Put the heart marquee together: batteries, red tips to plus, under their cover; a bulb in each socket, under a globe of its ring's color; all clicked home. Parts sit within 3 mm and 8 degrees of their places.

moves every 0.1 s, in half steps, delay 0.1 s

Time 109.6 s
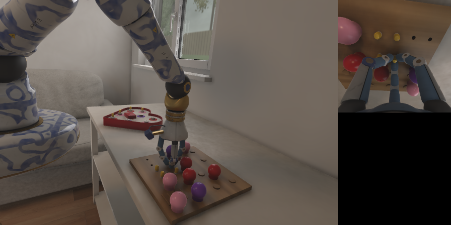C516 R509581380500600500490500599007t500488646i510506646m490506646e461465342

R500474500
R500454500
R496438505
R487436532e479468508
R476444562t500509496i489493494m510494495
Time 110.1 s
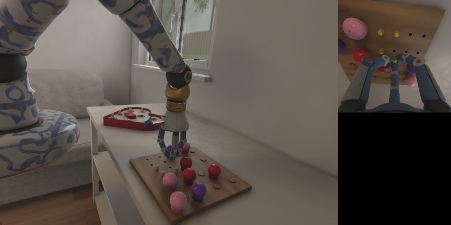C516 R509570381500600500490500599007t500488646i510506646m490506646e456458342

R470466587t500510495i487492492m511493493
R466486599t500509496i489493494m510494495
R464498603t500507496i491494495m509495495
R463500605
R463500605e516508558
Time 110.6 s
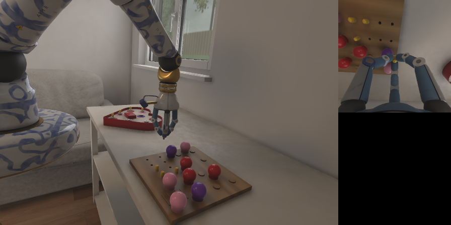C516 R501564403500600500490500599007t500488646i510506646m490506646e456454354

R464500603
R463500602
R462498603
R463498602
R466500602
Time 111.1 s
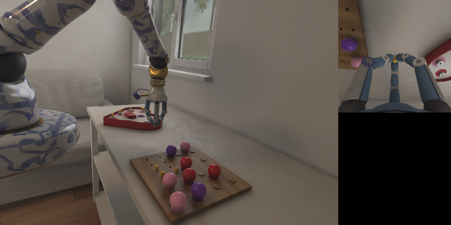C516 R491564432500600500490500599007t500488646i510506646m490506646e459456372

R464500603e508526568
R463500602501500502500t500508496i490493494m509494494
R463498602m508494495
R463498605
R464500603m509495495
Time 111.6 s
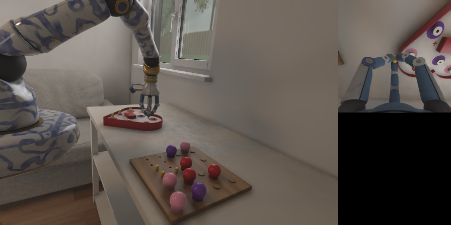C516 R482564460499600499490501599007t500488646i510506646m491505646e460463392

R464500603
R464500603
R465502601t500510495i488492493m510493494e479546575
R470508587t500511495i487492492m511493493e479548565
R477514569i486491491m512492492
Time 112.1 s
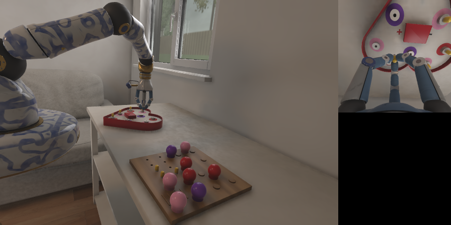C516 R472564488500600499490501599007t500488646i510506646m491505646e455474414

R485518543
R491520522t500511494
R498516507t500510495i489493493m510494494
R501510502t500508496i491494495m508495496
hold
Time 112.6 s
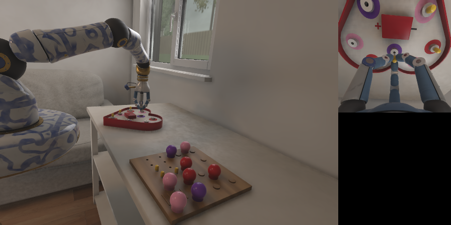C516 R468568499500600500490500599007t500488646i510506646m491505646e452482423

R500500500
R500500500
hold
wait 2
R500506500
R500514500
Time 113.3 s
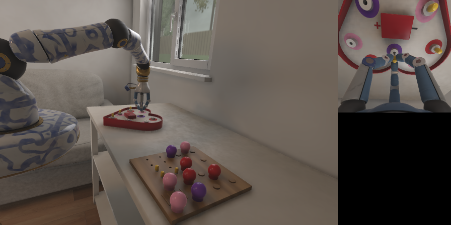C516 R469569499500600500490500599007t500488646i510506646m490506646e452482423

R500514500
R500510500
R500510500
R500512500
R500508500
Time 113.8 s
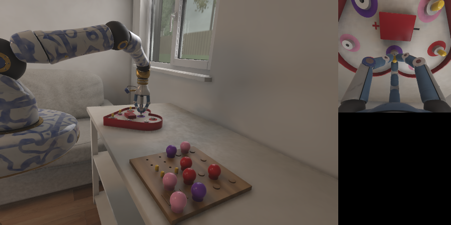C516 R469573499500600500490500599007t500488646i510506646m490506646e452484424

hold
hold
R502506499t501510495i489492493m511493493
R502512499t501515492i482488488m517489488
R499514498t501517490i480487485m520488486
R499520498t501519488i477486483m522487484
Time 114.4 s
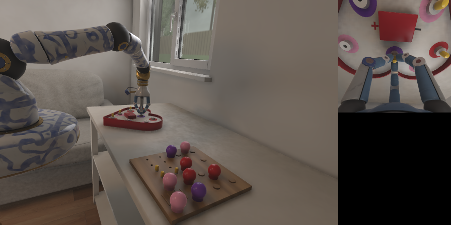C516 R469574499500600500490500599006t500489646i510506646m491505645e452485424

R499522498t501521487i475484481m524486482
R499524498t500523486i472484478m528484478
hold
R499524498m527484478
hold
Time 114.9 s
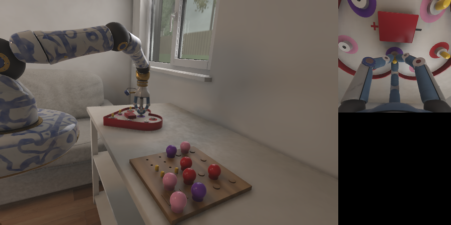C516 R469575499500600501490499599005t500490645i509506645m491505645e452485424

hold
R499512498t500512494i485491491m515491491
R499504498t500499500i499500500m501500500
R499502498i501500500m499500500
R500502500t500499500i501500500m499500500
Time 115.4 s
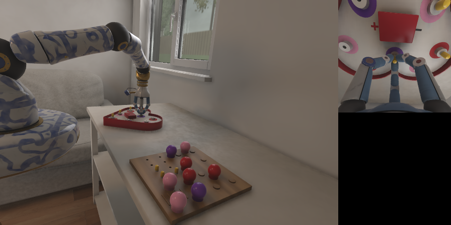C516 R469575499500600500490500599008t500488646i510507646m490506646e452484424

Rt500498499i501500499m499500499
R499498498t500498499i502501499m499501499
R499496498t500494500i505503500m495503500
R500490500t500495501i505503501m494503501
R500476500
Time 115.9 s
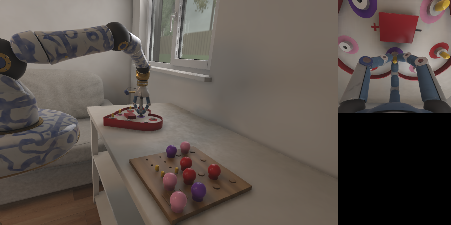C516 R468575499500600500490500599014t500485645i513508645m488508645e452484424

R500462500t500498501i502501501
R500470500
R501486502
hold
hold
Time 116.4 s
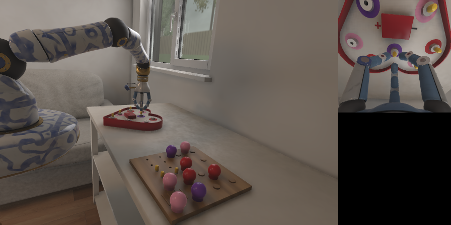C516 R469568499500600500490500599023t500481646i517510646m483510646e451481423

hold
R504496485t500495500i504502500m496502500
R508490467500502500500
R512490446500504500500e523468453
R518494430500504500500
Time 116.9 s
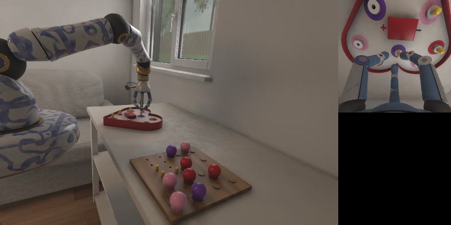C516 R470567493500600500491500600031t500476646i520512646m479512646e454477418

R522496412500504500500
R525498399498506501500
R524500395498506501500
R526500397498504501500e515462419
R526500394498504501500
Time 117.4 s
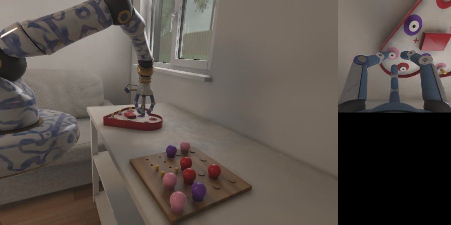C516 R476567466500600500496500600032t500476646i520512646m479512646e459464397

R526500394498504501500
R526500397500504500500
R527500395500506500500
R527500395498506501500
R527500395498504501500e492482429
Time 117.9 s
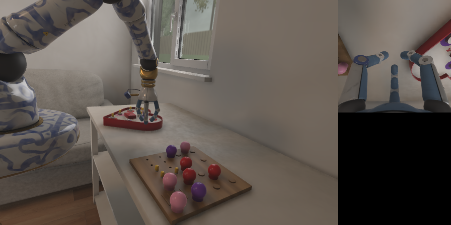C516 R483567440500600501500499600032t500476646i520512646m479512646e459457381

R526500397498504501500e492484429
R526498397498504501500e487484432
R526500394497506500500e483486436
R526500394
R526500397500504500500
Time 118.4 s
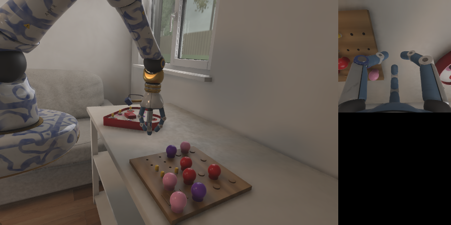C516 R489567411500600500504500600032t500476646i520512646m479512646e455452361

R526500397500506500500
R527500395498506501500
R525500399497504500500
R522502412499504498500e486504451
R518504427500504500500
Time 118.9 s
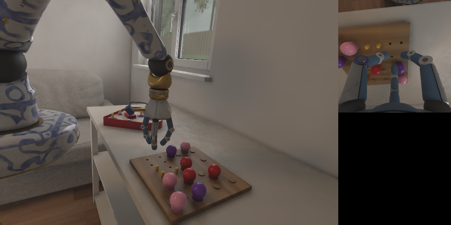C516 R496567384500600500508500600032t500476646i520512646m479512646e449450346

R514508448498504501500
R507512470
R503510488
R502508496
hold
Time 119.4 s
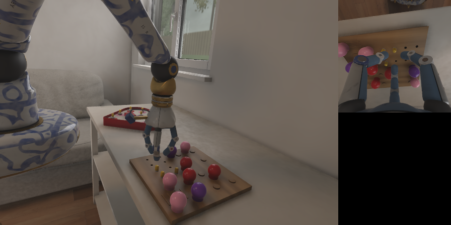C516 R498569373499600500511500599032t500476646i520512646m479512646e449452339

hold
R498500501
hold
R500500500
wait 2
R500522500t500502500i498499500m501499500
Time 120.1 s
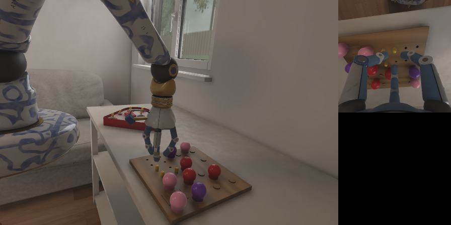C516 R498570374500600500511500599032t500476646i520512646m479512646e449452339

R500544500t500504500i496498500m503498500
R500548500
R500538500t500504500i496498500m504498500
R500524500t500504500i496497500m504498500
R500512500t500504500
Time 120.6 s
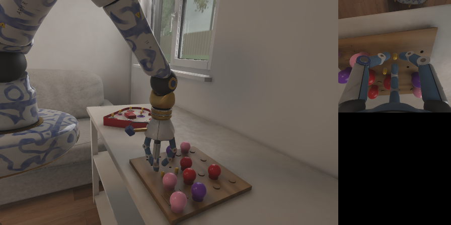C516 R498579374499600500511500599025t500480646i517510646m482510646e454457340

R500506500t500504500i496497500m504498500
Rt500504500i496498500m504498500
Rt500504500i496498500
Rt500504500i496498500m504498500
Rt500504500i496497500m504498500
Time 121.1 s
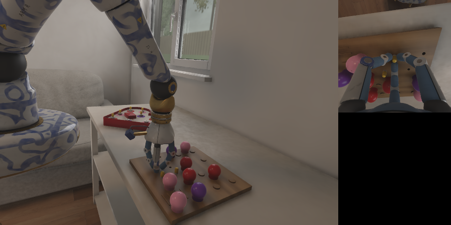C516 R498581374500600500511500599012t500486646i512507647m487507646e455458340

Rt500499500i500499500
Rt500502499i497498498m502499499
Rt500507497i491495495m507496496
Rt500510495i488493493m509495494
R500498500t500509496
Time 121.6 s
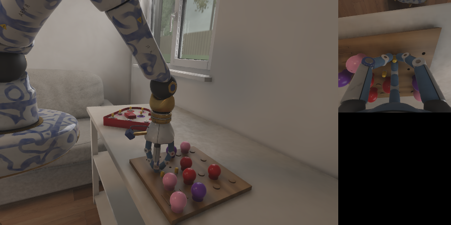C516 R498581374500600500511500599009t500487647i510506647m489506646e455458340

R500488500m509495495
R500474500
R500454500
R499438506
R495434536t500508496i488493493m510494494e474470509
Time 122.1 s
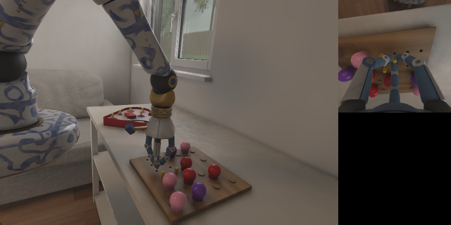C516 R498573374500600500511500599007t500488646i510506647m490506646e450453340

R491444569t500509495i487492492m511493493
R490466594t500511494i486491491m513492492
R490486607t500509495i487492492m511494493
R488498611t500507496i490494494m509495495
R486502609
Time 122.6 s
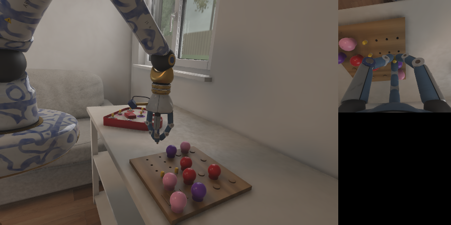C516 R497563393500600499511501599007t500489646i509506646m490506646e451450349

R488500611e526516558
R488498611e527520560
R488500611
R488500611
R488500611
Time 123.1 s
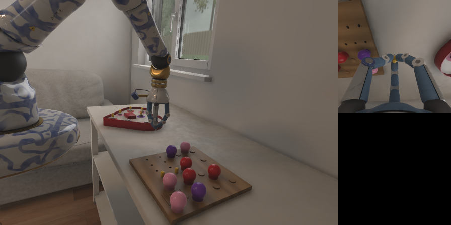C516 R493563423500600499511501599007t500488646i510506646m490506646e458454367

R486498609t500508496i489493493
R486498609i490493494
R486500609i489493494e509538570
R488500611503500500500t500510496i487492493m511494494
R489500610t500511495i486492491m512493493
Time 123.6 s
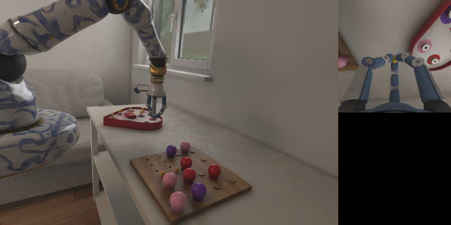C516 R490563453500600499511501599007t500488646i510505646m490506646e461463388

R489500610i485491490m513492492
R488502608t500511494
R489508593i486491491
R492514573
R496520545
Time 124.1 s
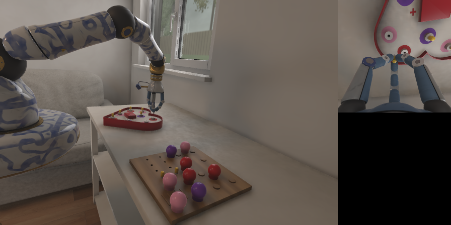C516 R487565484499600499511501599007t500488646i509505646m490505646e458479414

R498522524t500509496i488492493m511494494
R500516510t500508496i490493494m510495495
R501510502m509495495
hold
hold
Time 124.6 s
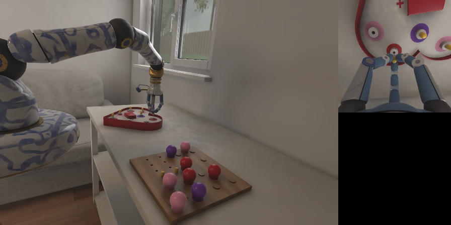C516 R487569489500600500511500599007t500488646i509505647m490506646e457482417

R500500500
hold
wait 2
R499506498
R497512500
R499514498
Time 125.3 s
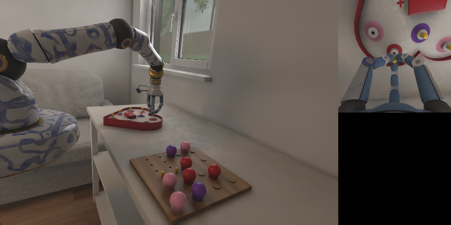C516 R486571489500600500511500599007t500488646i509505647m490506646e457483417

R500512500
R500512500
R498512501
hold
R500502500
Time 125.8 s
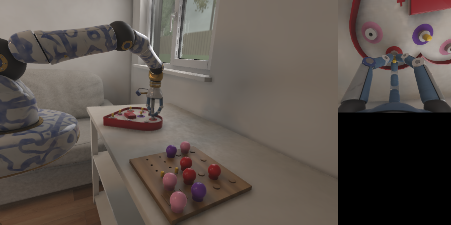C516 R486574489500600500511500599007t500488646i509505647m490506646e458484418

hold
hold
R500504500t500510495i488492493m511494494
R500510497t500516491i481488487m518490488
R500514497t500517490i479487485m520489486
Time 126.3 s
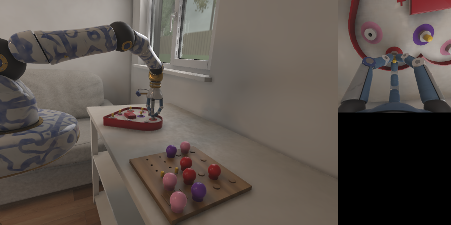C516 R486574489500600500511500599007t500488646i509505646m490506646e458485418

R500520497t500519489i476486482m523487484
R500522497t500521487i473484478m525485481
R500524497t500523486i471483476m528484478e508516497
R500524500
hold
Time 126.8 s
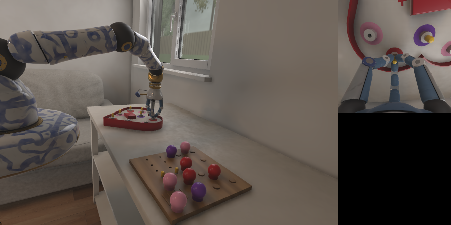C516 R486575489500600501511499599005t500490645i509505645m490505645e459486417

hold
R502510499t500519489i475485481m524486483
R500500500t500517490i478487484m521488485
R501496502t500515492i480488486m519489488
R500496500t500514493i481489488m518490489
R500496500t500509496i488493493m511494494
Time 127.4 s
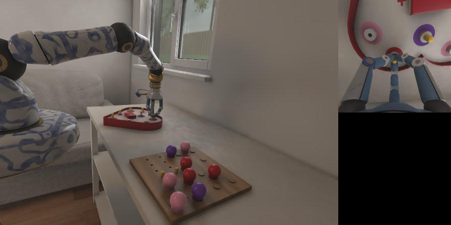C516 R486575489500600500511500599006t500489646i509505646m490505645e458485417

hold
Rm511495494
Rt500510495i487493492m512494493
Rt500508496i490494494m510495495
Rt500503498i496498498m503498498
R500500500t500499500i501500500m499500500
R500498500t500499500i501501500m499501500
R502494499t500498500i501501500m499501500
R501482494t500498500i502501500m498501500
R502470486t500495500i506503500m495503500
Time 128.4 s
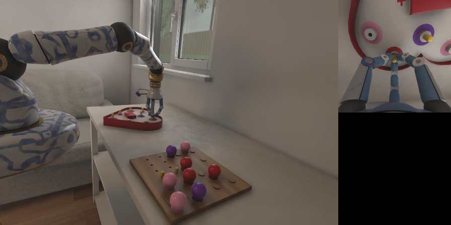C516 R486574489500600500511500599011t500486647i511506647m488506646e458485417

R505466464500502500500t500491500i510506499m491505500
R508472440500504500500i508505500m493504501
R511482414500506500500
R514492401500508500500t500498500m498502500
R514496395498508501500m499501500e513454416
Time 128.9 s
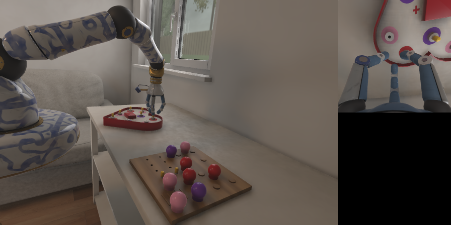C516 R488567476500600500513500599030t500477647i520511647m480511647e460473406

R516498394498508501500
R516500394498508501500
R516502394498508501500
R515500392498508501500
R514500395498508501500
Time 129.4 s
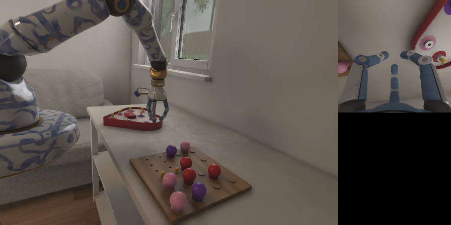C516 R492567448501600501521499598032t500476647i521512647m479512647e462461385

R514500395498506501500e491478430
R514500395498506501500e491482430
R516500394498508501500
R517500395500508500500
R516500394500508500500
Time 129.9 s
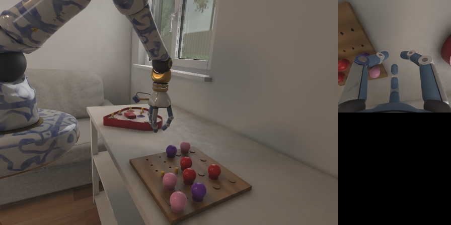C516 R496567419500600500528500596032t500476647i521512647m479512647e458455366

R516500394498508501500
R516500394498508501500
R514500395498508501500e479494441
R514498395499508498500e480498443
R516500397499508498500
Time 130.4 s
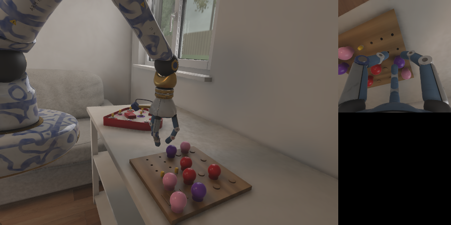C516 R500567390500600501535500594032t500476647i521512647m479512647e452451349

R514504411498508501500
R511506427498506501500
R508508450500504500500
R505510469500504500500
R502510486
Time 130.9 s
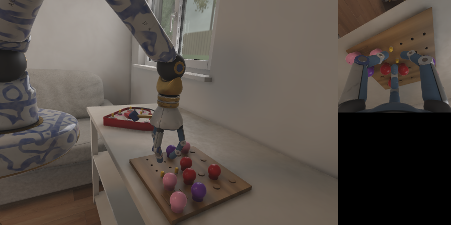C516 R503568368500600501540499591032t500476647i521512647m479512647e448452338

R500506497
R501504502
R501502502
hold
hold
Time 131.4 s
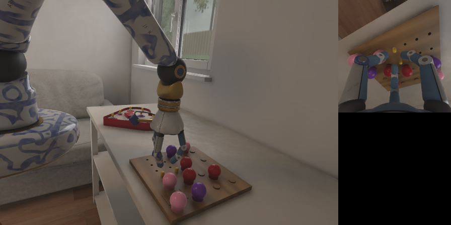C516 R503570366500600500541500591032t500476647i521512647m479512647e449453338

hold
R500522500t500505500i495497500m504498500
R498544501
R497548500t500505500i495497500m505498500
R500538500t500505500i495497500m505497500
R500526500t500505500i495497500m504497500
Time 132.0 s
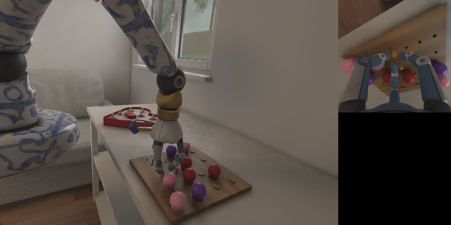C516 R503577366499600500541500591023t500481647i516509647m483510647e453456338

R500514500t500505500i495497500m504497500
Rt500505500i495497500m505497500
Rt500505500i495497500m505498500
Rt500501500i499499500m505497500
Rt500503498i496497497m503498498
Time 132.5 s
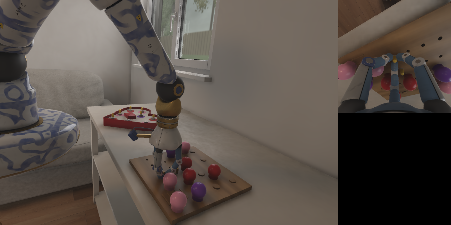C516 R503581366500600500541500591009t500487647i511506648m489506647e455458338

Rt500507496i490494494m508495495
Rt500510495i487493492m511494493
hold
hold
hold
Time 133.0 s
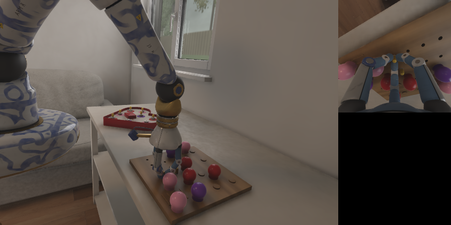C516 R503581366500600500541500591007t500488646i510506647m490505647e455458338

R500498500
R500488500
R500476500
R500458500e478480494
R498440504e470472497
R491434529i488493493m511494493e471466514
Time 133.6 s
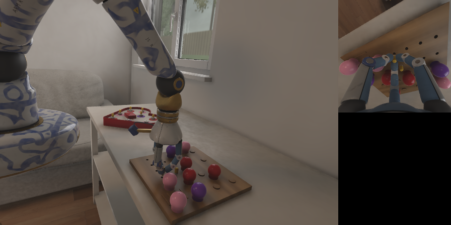C516 R503574366500600500542500591007t500488646i510506647m490505647e450454338

R487442559t500510495i487492492m513493492e480466530
R481464586t500512494i485491491m514492491e496476542
R477486597e510488550
R476496602t500509496i489493494m510494494e516496553
R476500602e516500553
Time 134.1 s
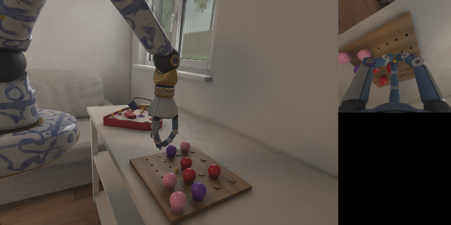C516 R499564383500600500541500591007t500488646i510505647m490505646e448448347

R474500603e519504556
R476500602e517506557
R476500602e517508557
R477500604e516512558
R476498602e515514561
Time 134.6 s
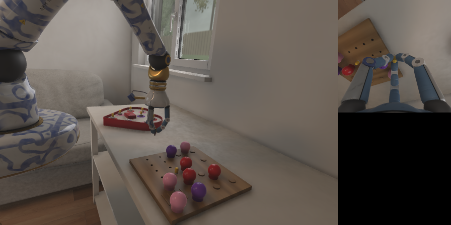C516 R493564411500600500542500591007t500488647i510506647m490505646e453449362

R476498602e514516562
R476500602e513518565
R476500602e512522563
R476498602
R476500602
